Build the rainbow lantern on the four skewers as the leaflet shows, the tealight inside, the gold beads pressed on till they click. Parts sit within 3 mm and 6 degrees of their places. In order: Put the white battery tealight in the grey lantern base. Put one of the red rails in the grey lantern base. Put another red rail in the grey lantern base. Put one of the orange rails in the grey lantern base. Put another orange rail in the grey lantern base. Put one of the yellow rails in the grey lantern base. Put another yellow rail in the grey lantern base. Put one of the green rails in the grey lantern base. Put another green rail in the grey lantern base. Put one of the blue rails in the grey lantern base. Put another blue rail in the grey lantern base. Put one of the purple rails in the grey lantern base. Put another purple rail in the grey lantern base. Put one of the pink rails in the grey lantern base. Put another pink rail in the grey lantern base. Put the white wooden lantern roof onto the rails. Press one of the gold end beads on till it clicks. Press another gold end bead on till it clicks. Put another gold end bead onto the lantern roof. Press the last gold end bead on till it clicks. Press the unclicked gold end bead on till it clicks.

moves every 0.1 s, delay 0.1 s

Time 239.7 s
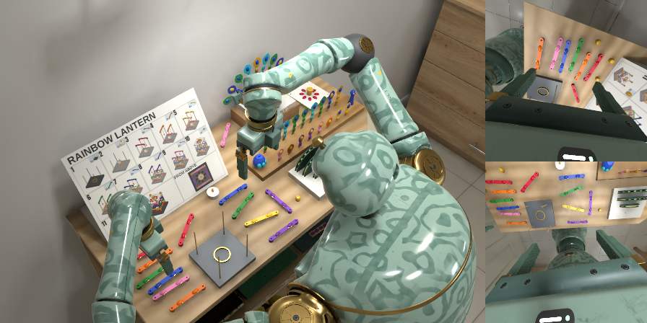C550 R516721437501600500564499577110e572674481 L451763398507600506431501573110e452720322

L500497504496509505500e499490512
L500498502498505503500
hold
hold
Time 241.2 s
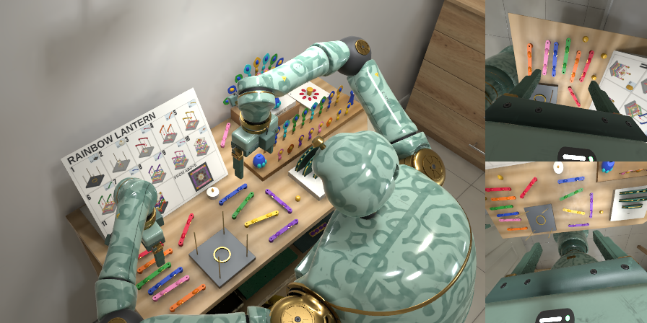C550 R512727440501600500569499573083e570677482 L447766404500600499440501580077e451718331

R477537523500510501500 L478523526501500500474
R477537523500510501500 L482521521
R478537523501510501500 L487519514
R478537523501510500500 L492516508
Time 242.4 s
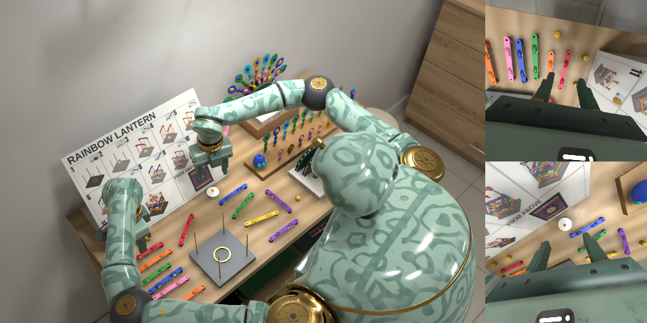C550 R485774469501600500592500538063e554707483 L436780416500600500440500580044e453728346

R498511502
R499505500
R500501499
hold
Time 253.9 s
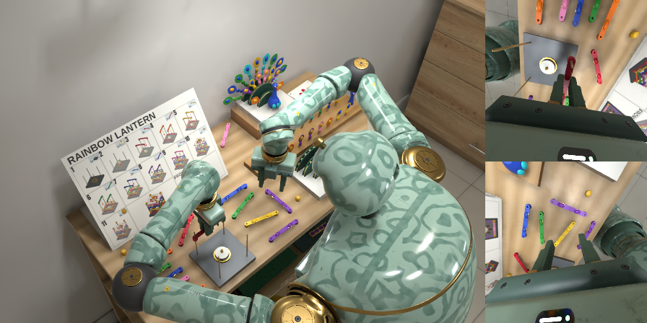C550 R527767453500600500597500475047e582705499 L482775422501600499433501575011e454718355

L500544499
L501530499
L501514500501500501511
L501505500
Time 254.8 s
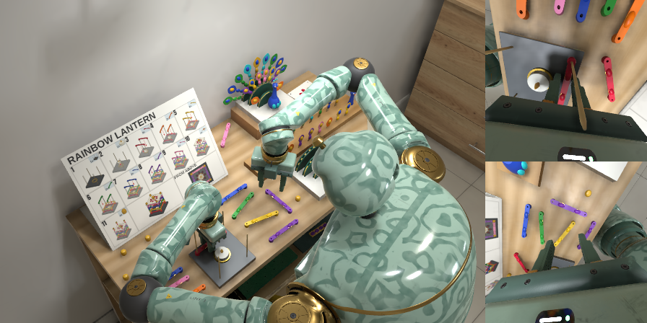C550 R527767453500600500597500475047e582705499 L482792421500600500433500575022e455731354

L500485500
L500469500
L500456500
L500449499
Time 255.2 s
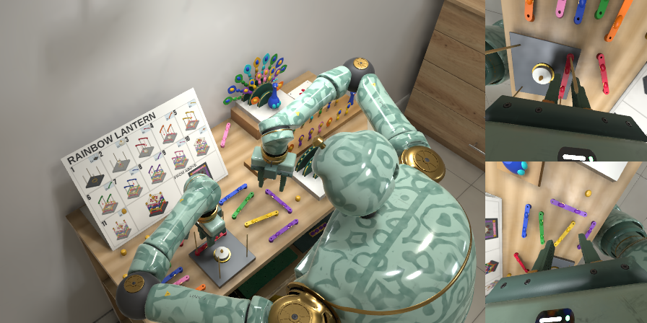C550 R527767453500600500597500475047e582705499 L481783422500600500433500575022e455727354

L497447498e499466498
R498499499 L493450496e500469496
R485498495 L483462491e498479487
R471497491500500500497 L471477486499501500500e496490479
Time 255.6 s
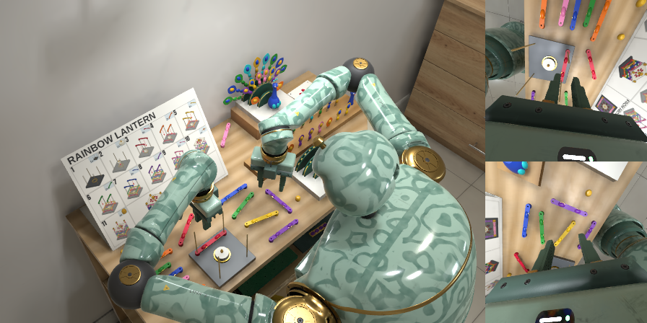C550 R526767453500600500597500475047e581705499 L479761420500600500434500575022e454712353

R458496486 L460492481
R451495484 L455502478500501500500
R448495484 L454508476500502500500
R448495483 L453510476
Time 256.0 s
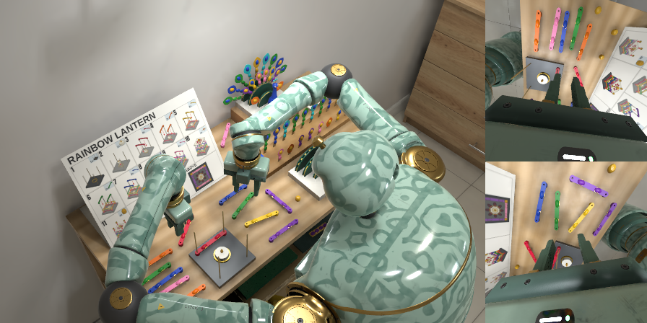C550 R507765447501600500597499475044e566704491 L461758412501600500435500576022e452711342

R448496483 L453511477500502501500
R448499484 L454511477500502501500
R451508485 L454511477
R454518486 L456511478500501501500
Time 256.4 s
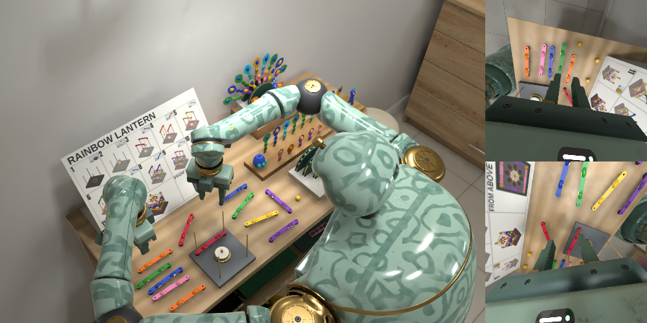C550 R484765441501600500597499475044e548704476 L440763401501600500437500578022e451717331

R461524488 L465509482500502501500
R469526491 L475506487
R479524494 L487502494
R488520497
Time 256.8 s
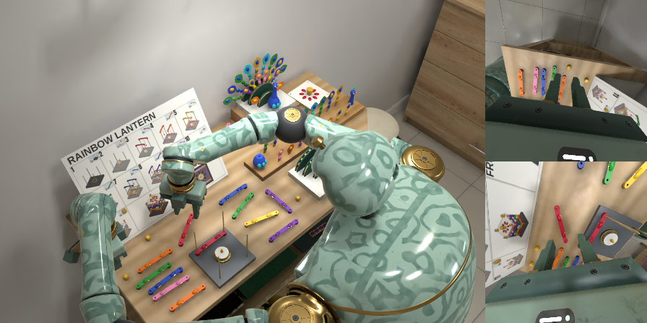C550 R468775436501600500597499475044e536711459 L426767394500600500438500579022e451721327

R495513499500500501500
R499506500
R500502500
hold
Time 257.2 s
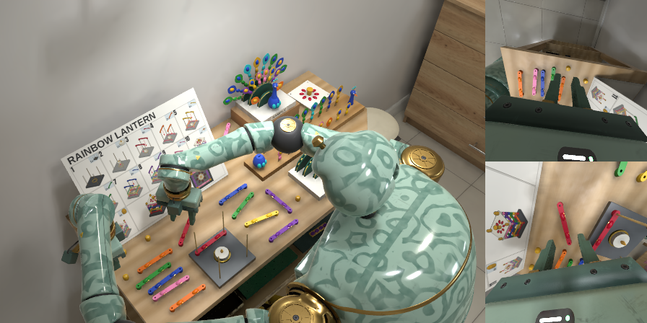C550 R465780435500600500597500475044e534716455 L426767394500600500438500579022e451721327

hold
R500519500500500500482
R500537500
R500536500
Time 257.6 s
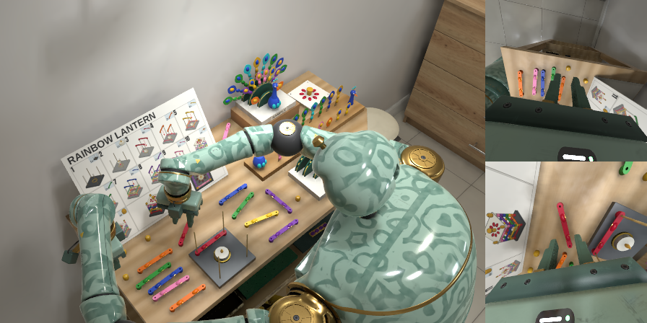C550 R465786435500600500597500475026e534718454 L426767394500600500438500579022e451721327

R500524500
R501513499
R501506500
R501503500
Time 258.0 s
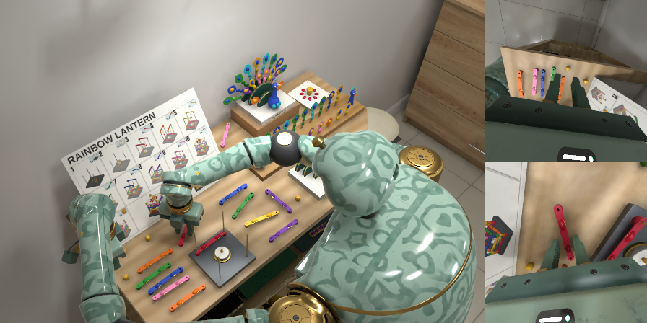C550 R465796435500600500597500475026e533725452 L426767394500600500438500579022e451721327

hold
hold
R500499500500501500474
hold
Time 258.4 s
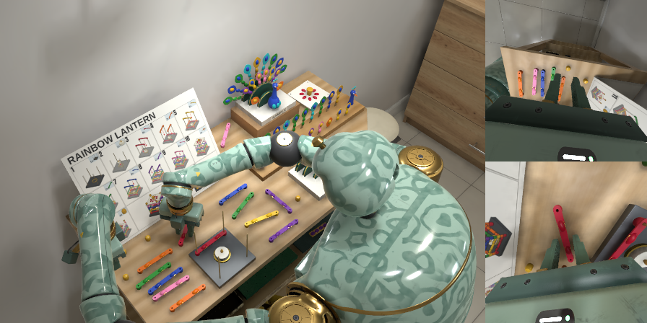C550 R465797435500600500597500475026e533726452 L426767394500600500438500579022e451721327

hold
hold
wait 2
R501484499
R503468498
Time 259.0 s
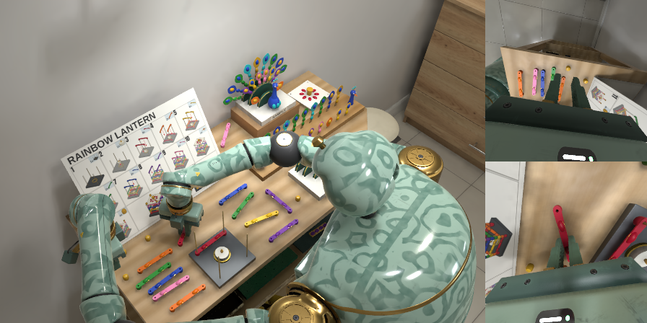C550 R465796435500600500597500474011e533726452 L426767394500600500438500579022e451721327

R506456495500502500500
R510450492500505500500
R512448489500506500500e506470511
R513449488500506499500e507472507
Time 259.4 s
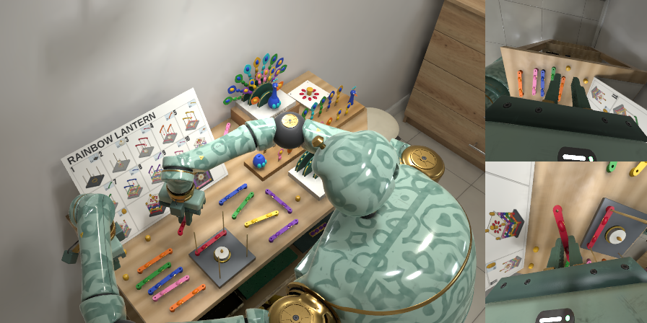C550 R468776433499600500595501469011e535714457 L426767394500600500438500579022e451721327

R515452487500507499500
R518459484499509499500
R526474476499512499500
R533489470500516500500
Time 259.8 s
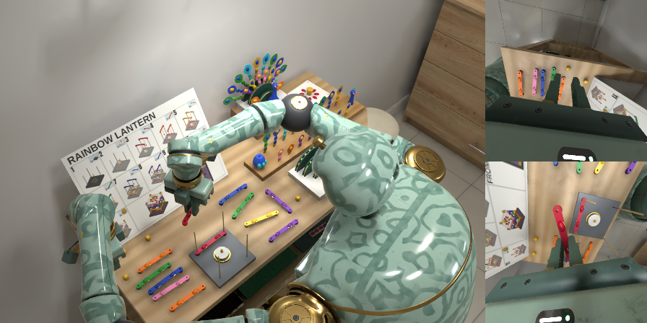C550 R475757426500600500591500458011e538702460 L426767394500600500438500579022e451721327

R536497467500518500500
R537500467499518499500
R534501470499517499500
R528503474500515499500
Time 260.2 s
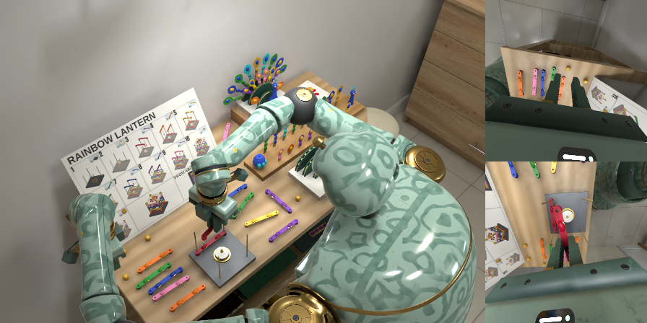C550 R491756412499600500577501436011e540700464 L426767394500600500438500579022e451721327

R520509480500510499500
R513513487500506500500e497514500
R507511494499503500500
R502506499
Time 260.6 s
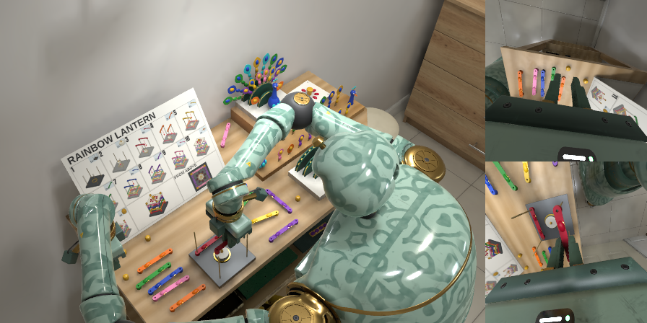C550 R498760404499600500567501426011e539704463 L426767394500600500438500579022e451721327

hold
hold
hold
R501502500
R501506500
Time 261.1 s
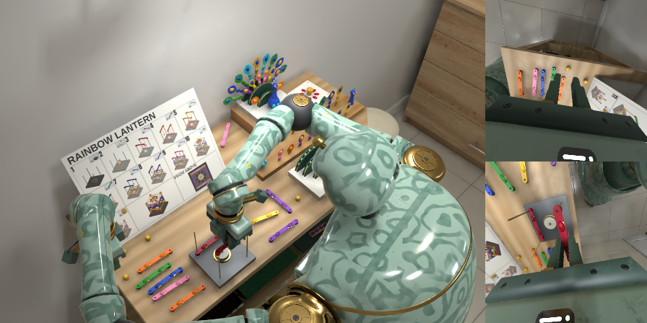C550 R498761405500600500567500426011e539705464 L426767394500600500438500579022e451721327

R501509500
R501511500
R501507500
hold
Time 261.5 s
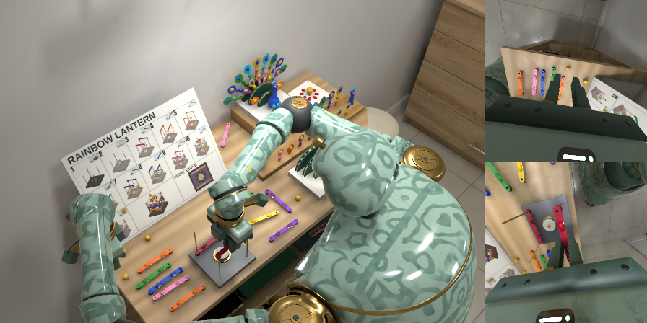C550 R499765405500600500567500426011e539708464 L426767394500600500438500579022e451721327

hold
R500508500
R500519500
R500532500
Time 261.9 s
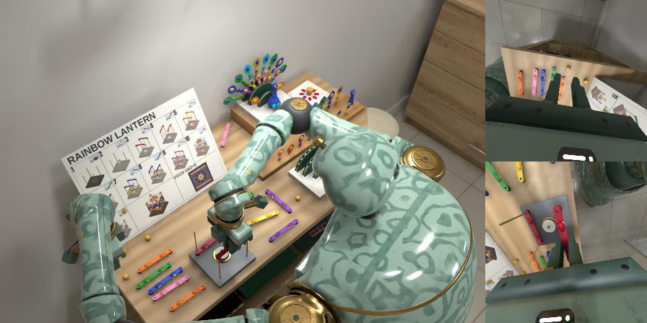C550 R499768405500600500567500426011e539709464 L426767394500600500438500579022e451721327

R500541500
R500545500
R500542500
R500529500
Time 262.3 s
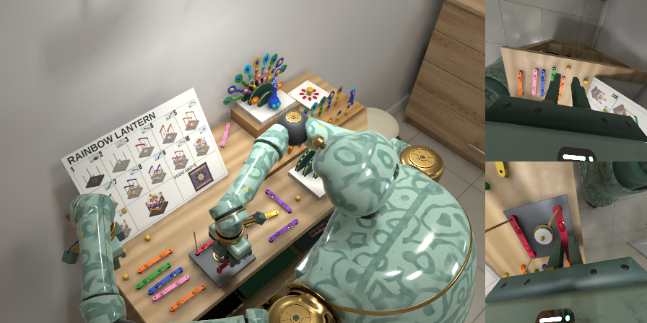C550 R499786405500600500567499426011e538719464 L426767394500600500438500579022e451721327

R500515500501500501511
hold
R500500499500500500500
hold
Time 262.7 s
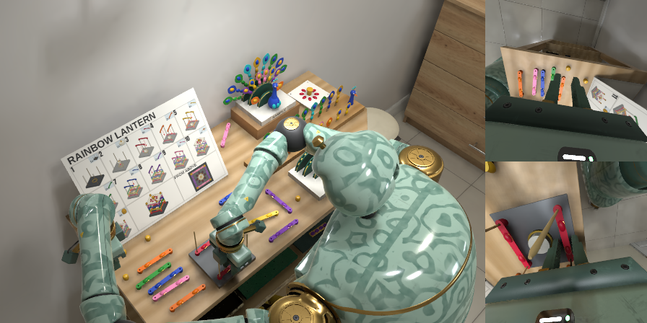C550 R499792405500600500567500426022e538724463 L426767394500600500438500579022e451721327

hold
hold
R501485500 L509504508
R501469500 L519508516500500500522
R502457501e501477503 L526512522
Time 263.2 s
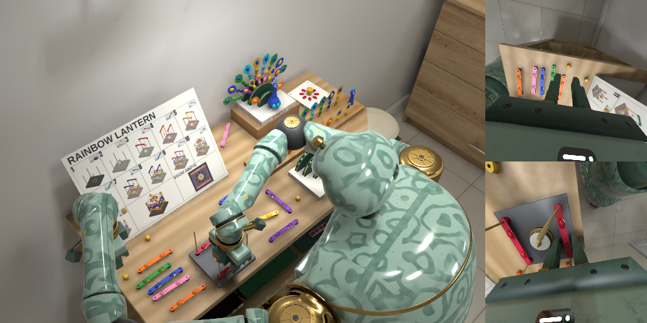C550 R498788405500600500567500426022e538723463 L428768397500600500438500579022e451721328

R503450501 L530514526
R506449506500502500500 L528515524
R512453514500506500500 L523515519
R520462523500509499500 L516514513
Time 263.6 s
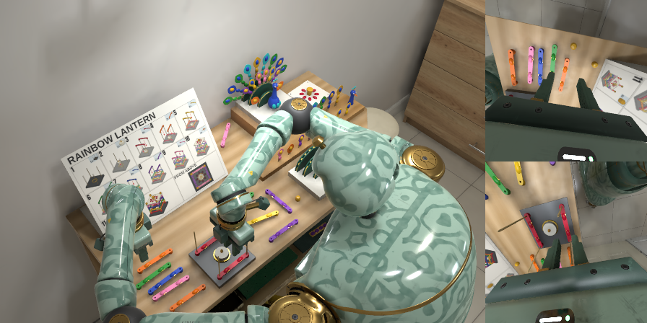C550 R500767407499600500565501424022e540710465 L440775407500600499438500579044e451724335

R526474530500512499500 L510513509
R530488536500514499500 L505510504
R533499539500516499500 L502505501
R534507540500516499500
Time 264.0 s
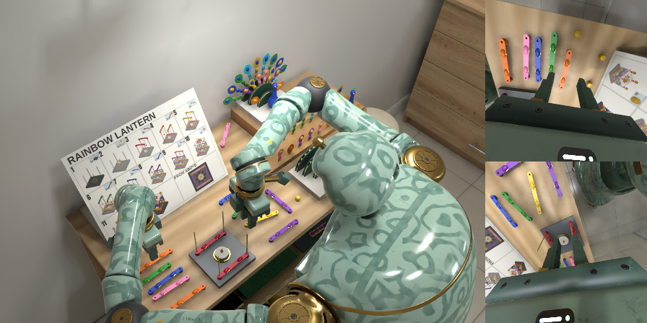C550 R512757421499600500549500413022e550704478 L444780410500600499438500579044e452727339

R535512541500516500500 L500500499
R535513541501516500500e544515532
R534513541501516499500e547513528
R533514540500516499500e550511524
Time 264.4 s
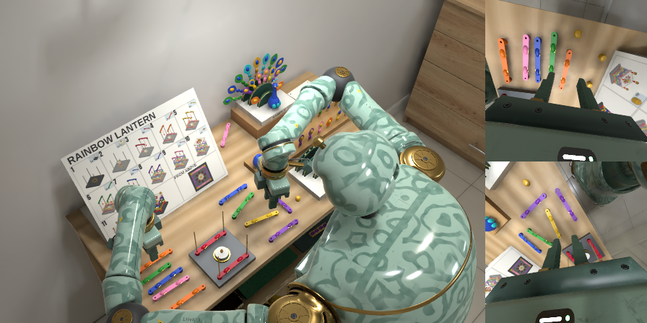C550 R527762438499600500527500404022e568708493 L444781410500600500438500579044e452727338

R533513538500515499500e552510520
R527511531500512499500
R520508522501509499500
R511505512501505499500
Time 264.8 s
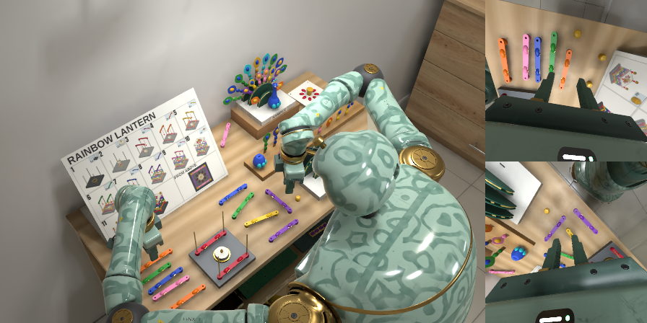C550 R539767453499600499507500400022e590713502 L444780410500600500438500579044e452727338

hold
hold
hold
hold
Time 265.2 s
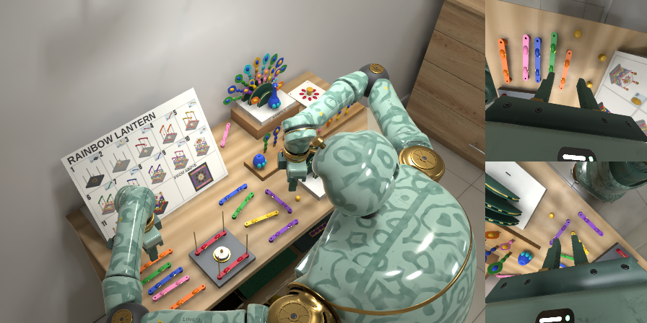C550 R541767455500600500505500400022e594713503 L444780410500600500438500579044e452727338

hold
R500500500
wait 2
L501518499500499500475
L501534499
L500534499
L500524499501499500500
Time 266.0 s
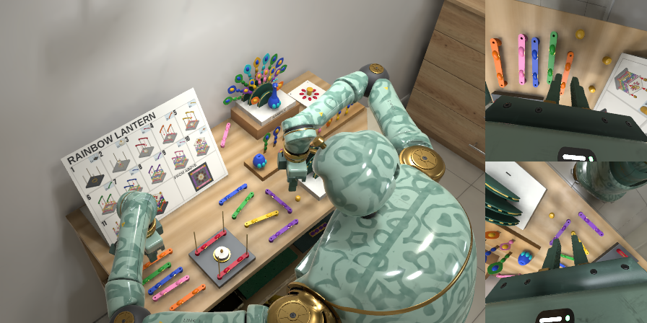C550 R541768455500600500505500400022e594713503 L444788410500600499438500578019e453732338

L501514500
L501506500500500500500
L501502500
hold
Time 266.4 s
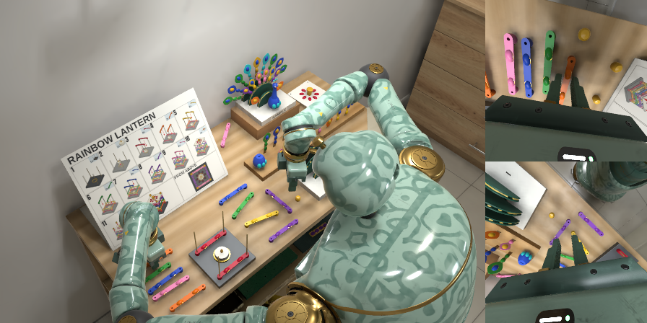C550 R541768455500600500505500400022e594713503 L444796410500600500437500578019e453736338

L500499500500500500481
hold
hold
hold
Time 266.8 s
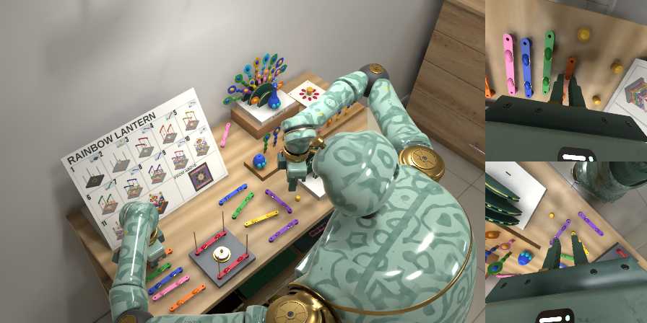C550 R541768455500600500505500400022e594713503 L444796410500600500437500578011e454736338

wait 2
R508500511 L501485499
R516500523500500500522 L501469499500501500500
R524500533 L506458499500505500500
R528500539 L510453499500511500500
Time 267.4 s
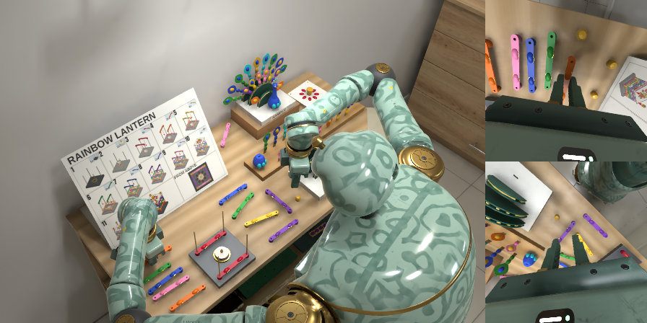C550 R544768460500600500505500400040e601713504 L444789410500600500438500578011e453732338

R530500541 L512454499500515500500
R530500541 L515456499499517500500
R530500542 L516458499499518500500
R530500542 L516460499499519499500
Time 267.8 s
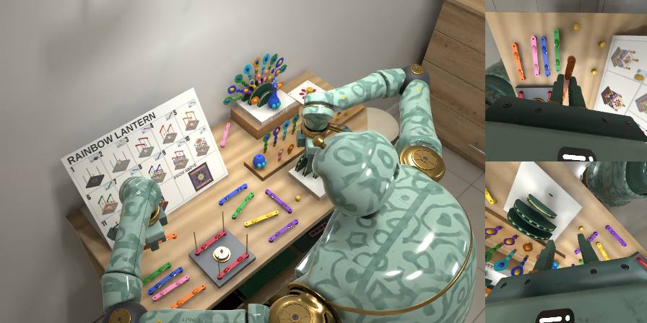C550 R557768477499600499505499400044e624714502 L449769410499600500455500589011e451722337

R530500542 L516469499500519499500
R529501541 L516480499500518500500
R529504541 L516490499500518500500
R529507541 L516497499500518499500
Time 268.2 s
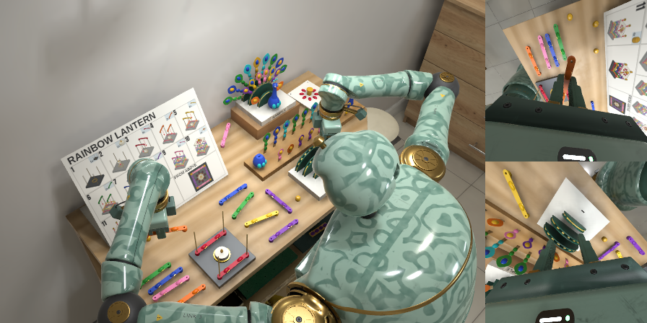C550 R569768495499600499505499400044e642716496 L456756409500600500482500598011e451715338

R528510540 L516500499500518499500
R527512538 L516500499500519500500
R524513533 L515500499500518500500
R519514527 L515500499500518500500
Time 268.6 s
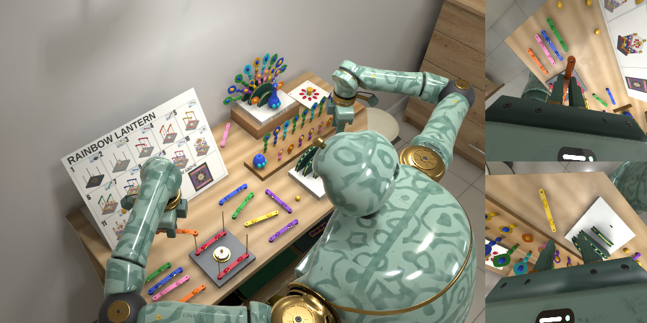C550 R582773512499600499505499400044e650718491 L463755409500600500511500599011e451716339

R513515519 L516500499500518500500
R508514512 L516499499500518500500
R504510506 L516499499500518500500
R501505502 L516500499500518499500
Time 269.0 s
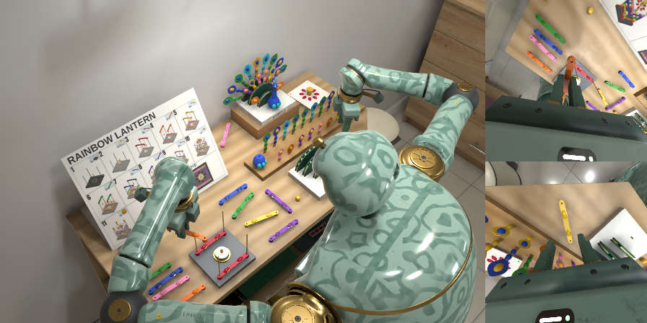C550 R588779521500600499505499400044e652718490 L470755409500600500538500593011e452717341

R500502500 L516500499500518499500
L515499499500518500500e501507507
L514500499500516500500
L512503499500513500500
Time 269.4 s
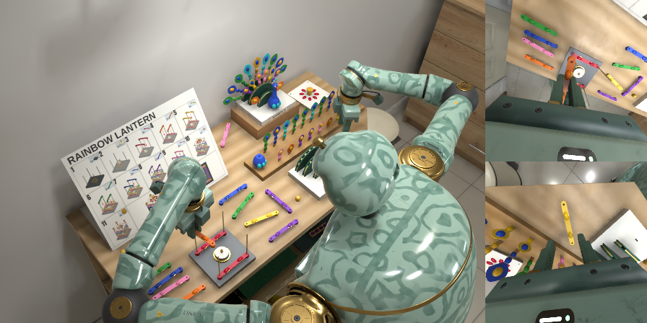C550 R588781522500600500505500400044e652718490 L477755409500600500562500578011e452719343

L509508499500510500500
L506512499500507500500
L503510499
L501506500
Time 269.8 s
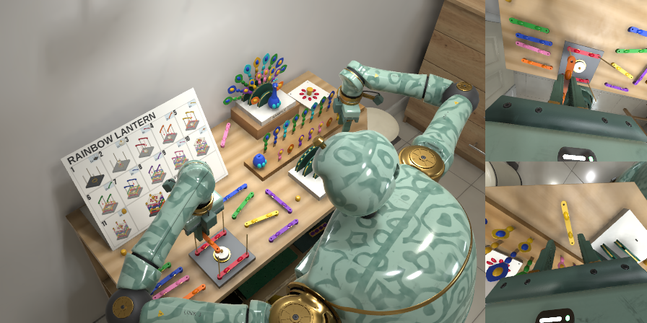C550 R588781522500600500505500400044e652718490 L481758408500600500574500567011e452723344

L500502500500500500500
hold
hold
L500502499
L500505499
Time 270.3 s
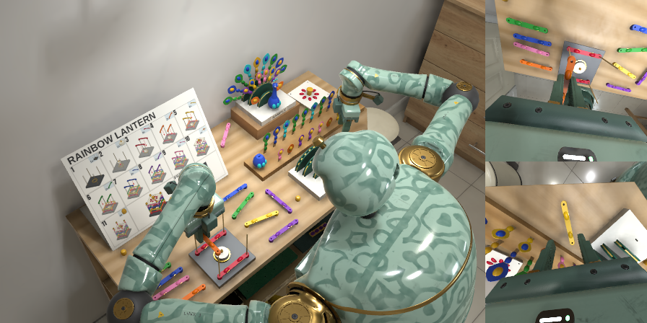C550 R588781522500600500505500400044e652718490 L481760408500600500574500567011e452724345

L500509500
L500511500
L501507500
hold
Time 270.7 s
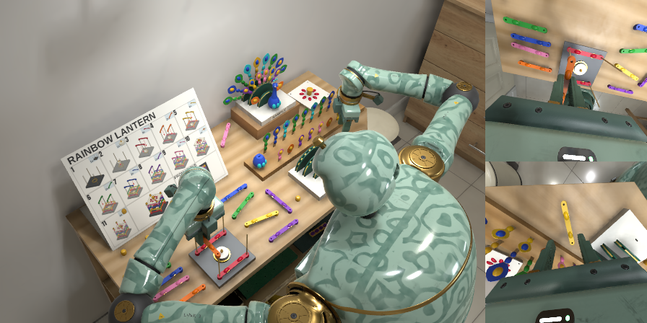C550 R588781522500600500505500400044e652718490 L481764408500600500574500567011e453728344

hold
hold
L500508499
L500518499
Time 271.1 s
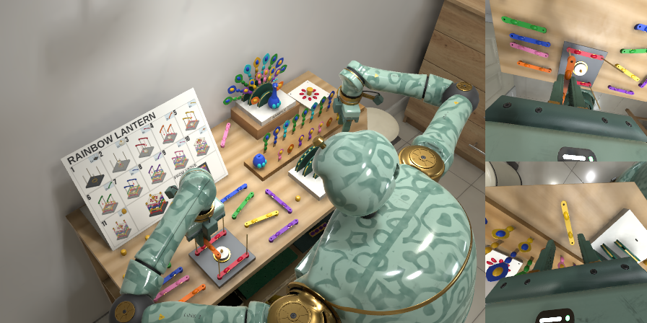C550 R588781522500600500505500400044e652718490 L481765408500600500574500567011e453728344

L500528500
L500535500
L500538500e509535495
L500536500
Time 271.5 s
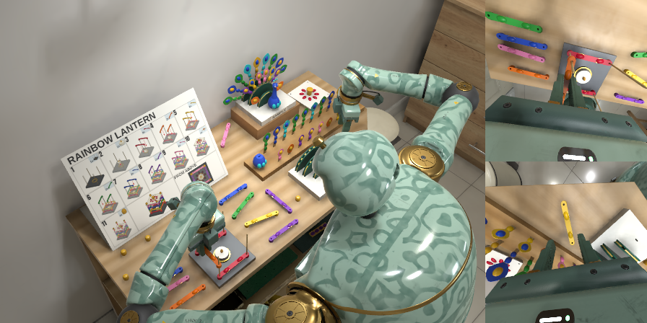C550 R588781522500600500505500400044e652718490 L481779408500600500574500567011e454737343

L501525499
L501513499500501500511
L500505499
L500501500
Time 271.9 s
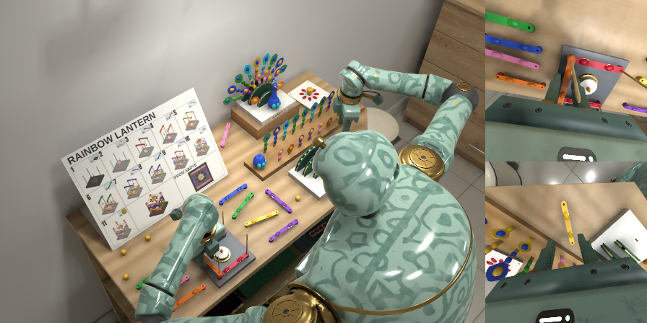C550 R588781522500600500505500400044e652718490 L481788408500600499575500566022e458747341

hold
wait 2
L500485499
L500470499500499500522
L500460499
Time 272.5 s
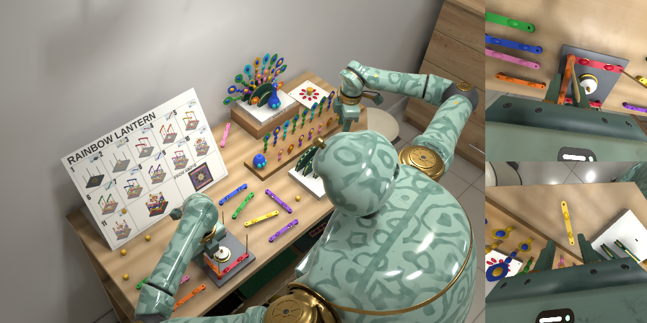C550 R588781522500600500505500400044e652718490 L481786408500600500575500566022e457746342

L500457498500497500500
L498470495500492500500
L497487492500488500500
L495498490500485500500e498497490
